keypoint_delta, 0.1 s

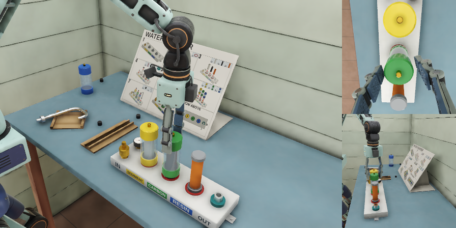R 24 468 644, 0 100 0, 38 0 92, 65. Base. Camera 1471, 2 52 85, 100 -4 0

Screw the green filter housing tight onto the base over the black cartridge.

R500500499501500501499499502 B500500500
